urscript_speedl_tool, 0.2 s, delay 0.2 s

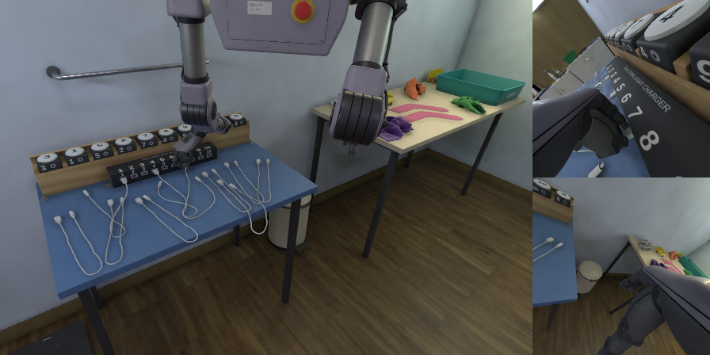R 307 490 967, 0 100 0, 12 0 99, 96, tips 15 -12 123, 26 105 124, 5 106 125, -16 106 122, -40 102 103. L -309 661 1120, -2 100 -5, 81 4 58, 6, tips 11 -36 124, 21 -59 127, 5 -55 125, -12 -43 56, -28 -40 51. Base. Camera 695, 2 54 84, 100 -4 0

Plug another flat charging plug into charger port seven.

speedl(in_tool([0.008, 0.022, 0.000, -0.01, 0.01, 0.00]), a=5) # right
rq_move(0) # right
set_thumb([0.000, 0.000, 0.000]) # right
set_index([0.000, 0.000, 0.000]) # right
set_middle([0.000, 0.000, 0.000]) # right
set_ring([0.000, 0.000, 0.000]) # right
set_little([0.000, 0.000, 0.000]) # right
speedl(in_tool([0.004, 0.001, 0.000, 0.00, 0.00, 0.00]), a=5) # left
rq_move(254) # left
set_thumb([-0.003, -0.005, -0.001]) # left
set_index([0.000, 0.011, -0.004]) # left
set_middle([0.000, 0.008, -0.005]) # left
set_ring([0.000, 0.000, 0.000]) # left
set_little([0.000, 0.000, 0.000]) # left
set_base([0.000, 0.000, 0.00])
